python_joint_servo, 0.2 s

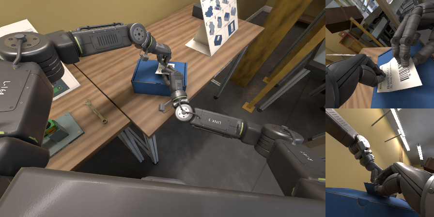R joints 47 27 -83 103 -63 -57 131, 553 46 116, 77 57 -30, 47 -18 87, 2, tips 11 31 104, 19 44 105, 5 47 105, -8 36 49, -19 34 45. L joints 91 29 -102 73 115 -37 -35, 632 47 98, 12 -10 -99, -41 90 -14, 0, tips 11 -36 103, 18 -40 105, 4 -41 105, -11 -42 102, -23 -44 92. Torso joints 735. Base. Head 6 57. Camera 121 8 512, 54 5 -84, 10 -99 0
right.servo_j([0.813, 0.464, -1.442, 1.794, -1.102, -0.993, 2.287])
right.gripper.move(0.002)
right.move_thumb(0.011, 0.031, 0.104)
right.move_index(0.019, 0.044, 0.105)
right.move_middle(0.005, 0.047, 0.105)
right.move_ring(-0.008, 0.036, 0.049)
right.move_little(-0.019, 0.034, 0.045)
left.servo_j([1.582, 0.501, -1.775, 1.269, 2.000, -0.652, -0.610])
left.gripper.move(0.000)
left.move_thumb(0.011, -0.036, 0.103)
left.move_index(0.018, -0.040, 0.105)
left.move_middle(0.004, -0.041, 0.105)
left.move_ring(-0.011, -0.042, 0.102)
left.move_little(-0.023, -0.044, 0.092)
torso.move(0.735)
base.move(0.000, 0.000, 0.000)
head.move(0.101, 1.001)

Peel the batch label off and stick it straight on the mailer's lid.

right.servo_j([0.820, 0.468, -1.435, 1.808, -1.063, -0.988, 2.263])
right.gripper.move(0.017)
right.move_thumb(0.012, 0.022, 0.104)
right.move_index(0.020, 0.053, 0.105)
right.move_middle(0.005, 0.055, 0.105)
right.move_ring(-0.009, 0.036, 0.051)
right.move_little(-0.018, 0.034, 0.045)
left.servo_j([1.573, 0.495, -1.773, 1.258, 2.002, -0.650, -0.619])
left.move_thumb(0.014, -0.046, 0.099)
left.move_index(0.017, -0.036, 0.103)
left.move_middle(0.004, -0.037, 0.103)
